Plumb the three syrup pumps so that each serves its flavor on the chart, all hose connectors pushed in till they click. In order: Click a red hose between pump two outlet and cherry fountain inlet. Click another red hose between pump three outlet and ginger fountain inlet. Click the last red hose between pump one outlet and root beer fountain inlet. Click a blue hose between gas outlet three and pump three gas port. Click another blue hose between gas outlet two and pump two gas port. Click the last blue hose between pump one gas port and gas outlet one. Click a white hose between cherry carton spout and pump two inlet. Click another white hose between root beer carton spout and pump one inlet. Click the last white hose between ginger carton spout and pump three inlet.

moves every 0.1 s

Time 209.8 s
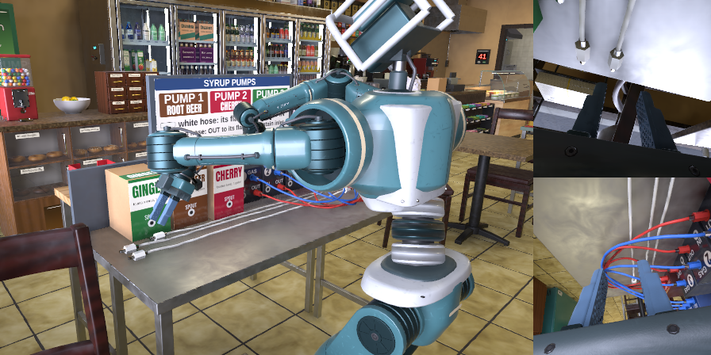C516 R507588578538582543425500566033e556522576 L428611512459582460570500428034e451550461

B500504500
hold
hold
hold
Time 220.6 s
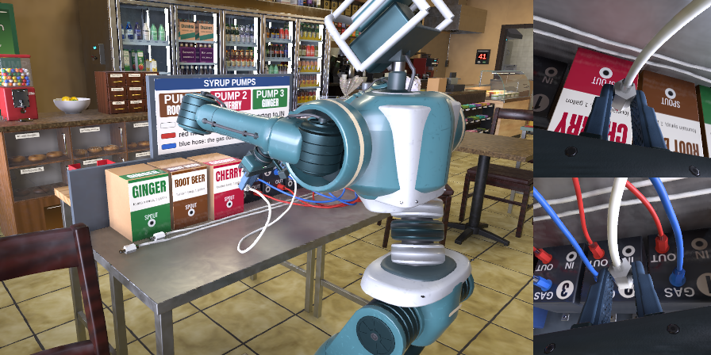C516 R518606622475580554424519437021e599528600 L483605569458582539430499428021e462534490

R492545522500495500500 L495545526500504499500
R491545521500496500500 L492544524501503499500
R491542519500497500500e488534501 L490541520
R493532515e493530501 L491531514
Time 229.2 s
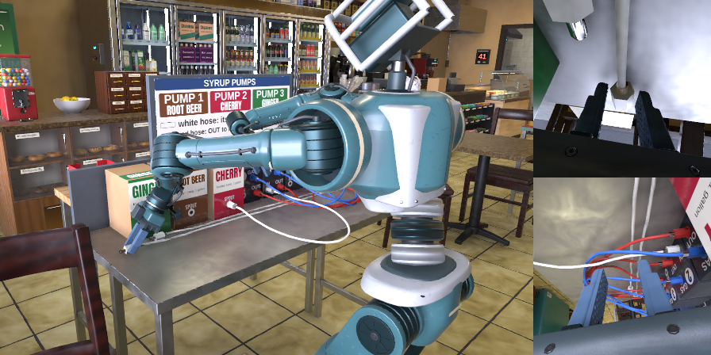C516 R500595586535582545421500562033e552532575 L406634515450582471551500414031e452554467

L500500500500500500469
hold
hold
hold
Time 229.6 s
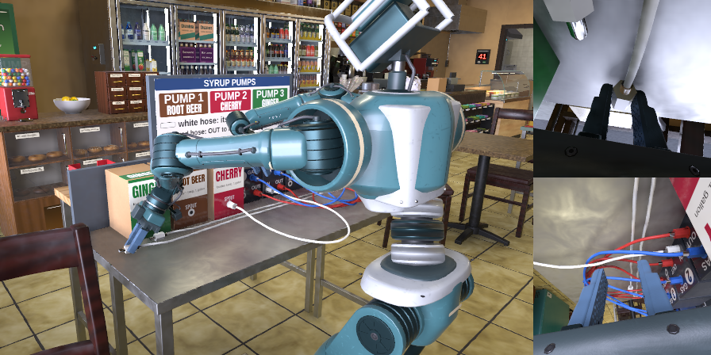C516 R500595586535582545421500562033e552532575 L406634515450582471551500414022e452553467

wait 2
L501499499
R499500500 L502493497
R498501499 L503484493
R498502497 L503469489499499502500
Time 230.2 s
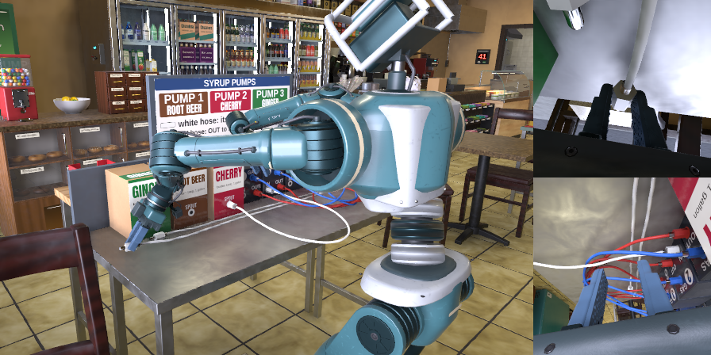C516 R499595586536582545421500562033e552532575 L407630513450582471551500414022e451551465

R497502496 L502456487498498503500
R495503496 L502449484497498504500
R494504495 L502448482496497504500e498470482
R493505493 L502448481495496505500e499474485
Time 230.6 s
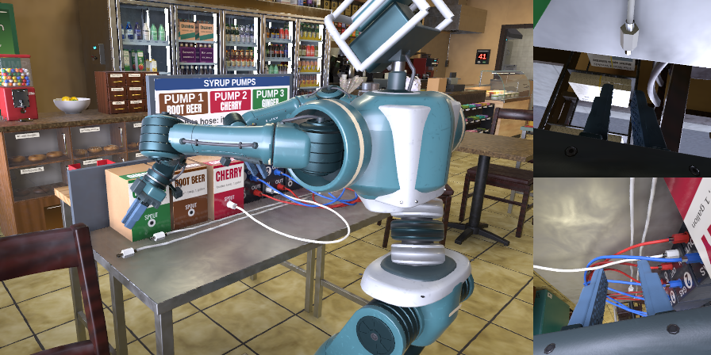C516 R497597584536582545421500562033e550534573 L408610507447578467553500415016e449540457

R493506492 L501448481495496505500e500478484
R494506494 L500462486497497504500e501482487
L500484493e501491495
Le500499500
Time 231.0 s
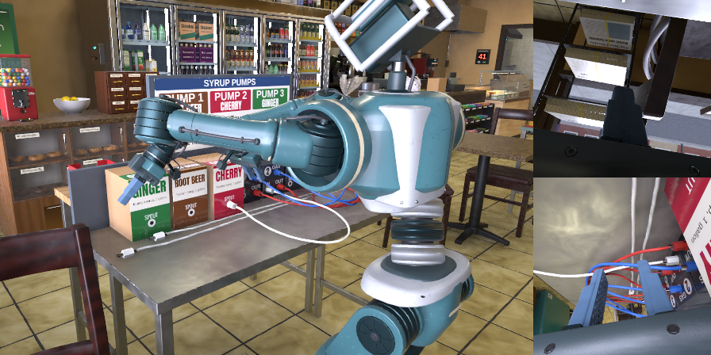C516 R495599582536582545421500562033e548536570 L409594502444573462556500417000e450533451

hold
hold
R500500500 L502507504501499499534
L503516509502497497500
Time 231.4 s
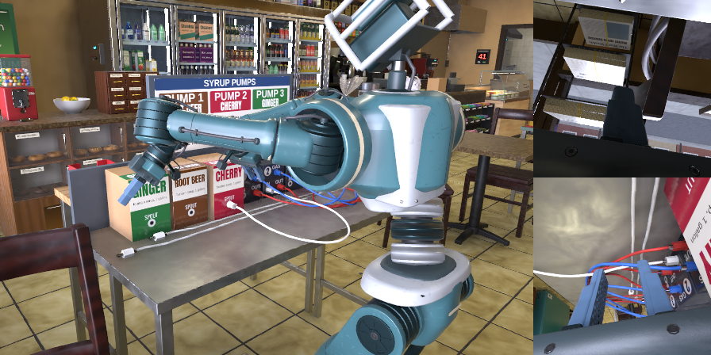C516 R495599582535582545421500562033e548535570 L409595502445574461557500418000e450534452

L505529516503495496500
L507540521504493495500
L508547521504493495500
L506546519504494496500
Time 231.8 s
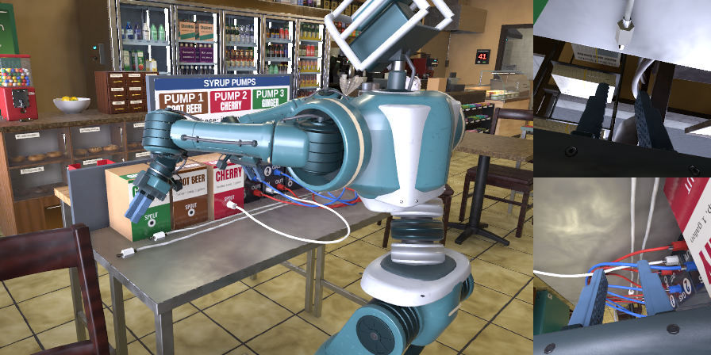C516 R495599582535582545421500562033e548535570 L411611510453579460564499424034e450542463

L505535514504496497500
L503522508
L501510504501500499500
hold
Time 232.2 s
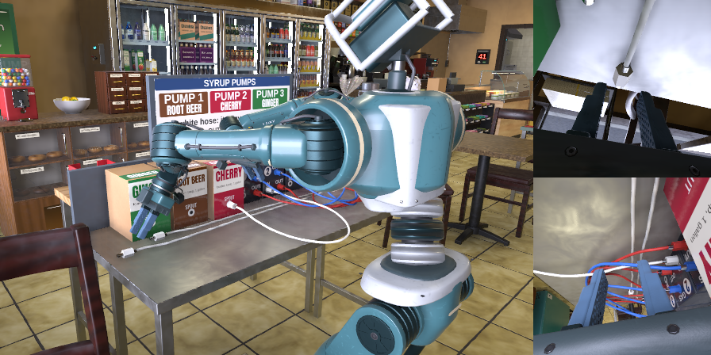C516 R495599582535582545421500562033e548535570 L413622514457582461567500426034e452548468

L500500500
hold
L499501499500500500493
L497506497
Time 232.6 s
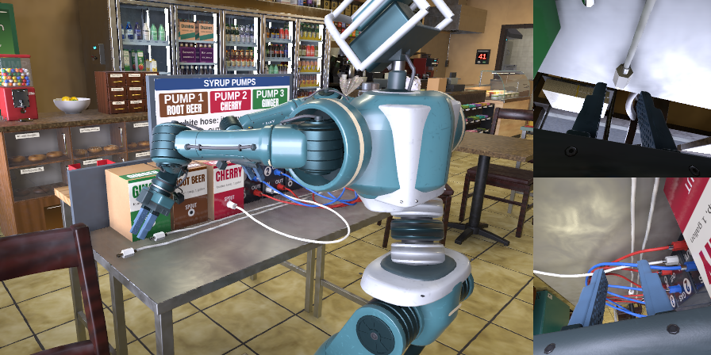C516 R495599582535582545421500562033e548535570 L413622514458582461567500426030e452548468

L494513494500501500500
L490520490
L488523489
L490519491
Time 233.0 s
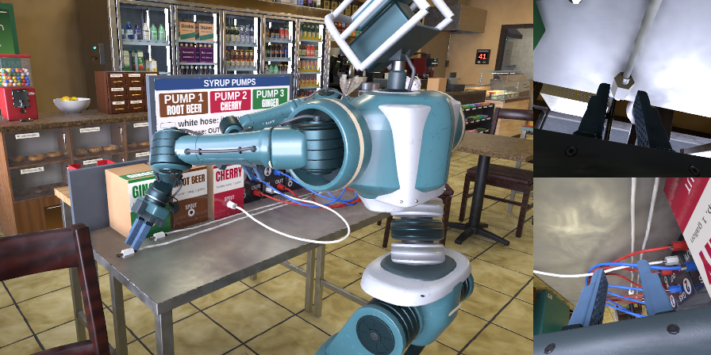C516 R495599582535582545421500562033e548535570 L409630510457582461567500425027e452552467

L494513495
L497506497
hold
hold
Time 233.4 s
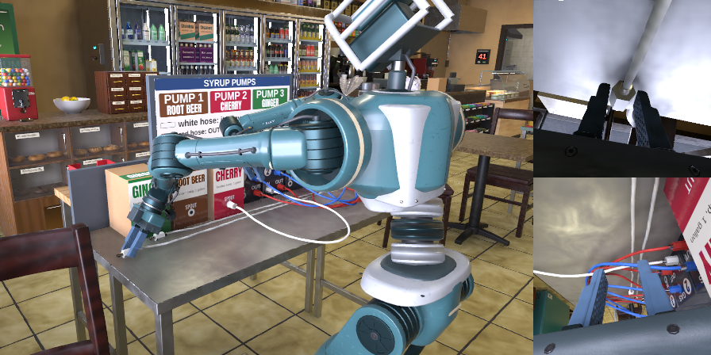C516 R495599582535582545421500562033e548535570 L407634508457582462566500425027e452554467

hold
L500500500500500500473
hold
hold
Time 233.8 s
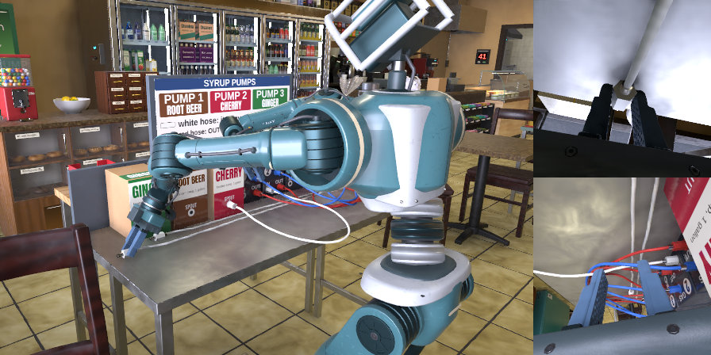C516 R495599582535582545421500562033e548535570 L407634508457582462566500425022e452554467

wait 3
L500496500
L500489498
R499501499 L500476495499500501500
R499502498 L501463491498500502500
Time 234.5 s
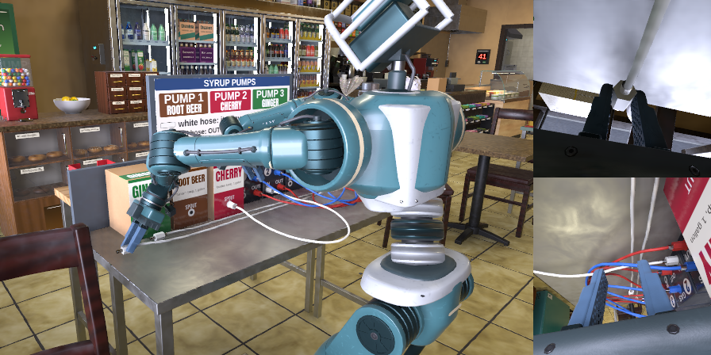C516 R495599582535582545421500562033e547535570 L407628507457581461566500425022e451551464

R498503497 L501453487497500503500
R497504496 L501450485496499504500
R497505496 L501449484496499504500
R497507496500501500500 L501449483496499504500
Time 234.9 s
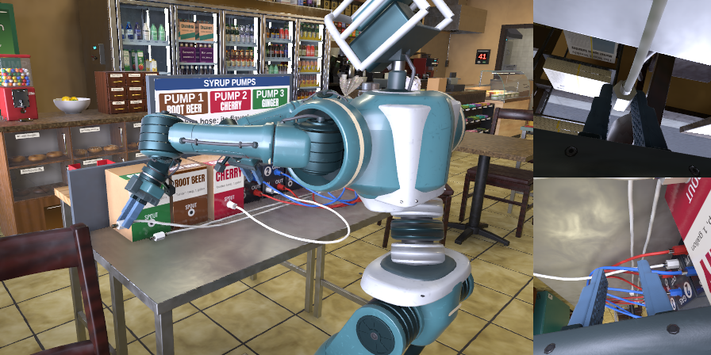C516 R494601581536582545421500562033e546537569 L408607501452577458567500425022e449540456

R497509496 L501449482495499505500
R498510496 L499450481495500505500e502475483
R498511498 L497451479495500505500e503476481
R498513498 L495452475495499505500e503481480
